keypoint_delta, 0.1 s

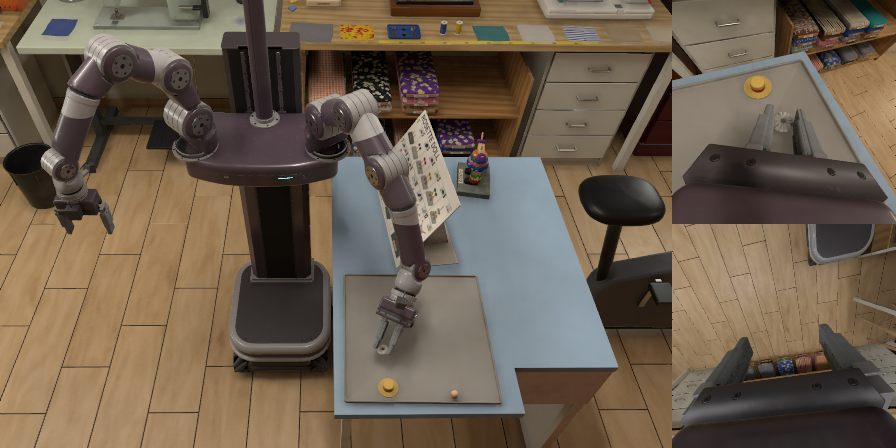R -626 1126 975, 0 100 0, 100 0 1, 94. L 143 1318 741, -36 63 -69, -87 3 48, 29. Base. Camera 1374, 1 75 66, 100 -1 0

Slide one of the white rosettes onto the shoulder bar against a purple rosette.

R500500501500500499500500499 L512458530515511503494506508 B500500500
